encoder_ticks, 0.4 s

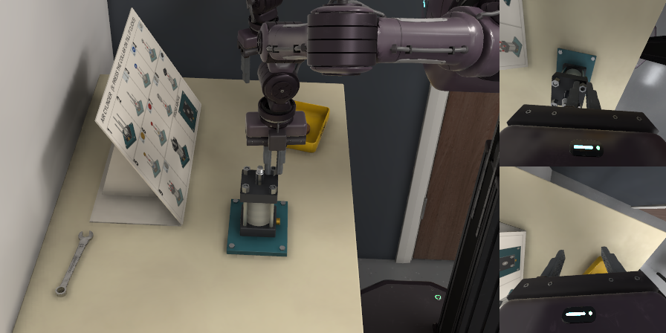R joints 98 52 -127 102 -59 -1 -158, 448 -285 934, 0 0 -100, -91 -43 0, 70. L joints 110 31 -128 114 -58 4 -95, 413 131 995, 1 0 -100, -99 -10 0, 12. Torso joints 850. Base. Camera 424 1305 1995, 2 -76 -65, -100 -4 2
3167,2644,600,3205,1380,2035,252,70,3296,2397,589,3349,1392,2095,969,12,850,0,0,2048

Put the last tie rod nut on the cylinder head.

3166,2643,600,3203,1381,2036,252,70,3306,2385,569,3350,1410,2097,487,27,851,0,0,2048
